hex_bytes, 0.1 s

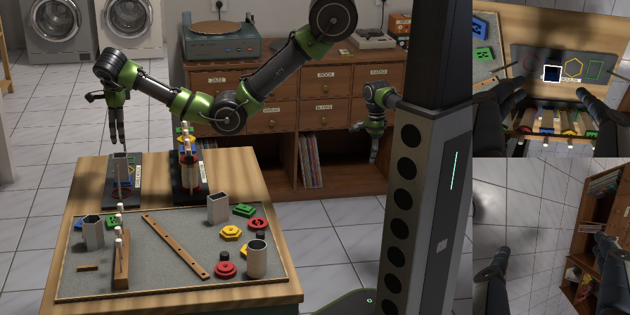R 463 958 2071, -20 86 47, -34 -51 79, 126, tips 0 -75 146, 12 74 147, -12 74 147. L -354 713 1644, -1 100 -2, -13 2 99, 78, tips 0 48 146, 12 -47 147, -12 -47 147. Base. Camera 1717, -1 44 90, 100 1 0

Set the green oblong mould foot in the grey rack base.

80080080080080080000080080080080080080080080080072976B7867EB80A78E59F800800800800800800800800800800800800
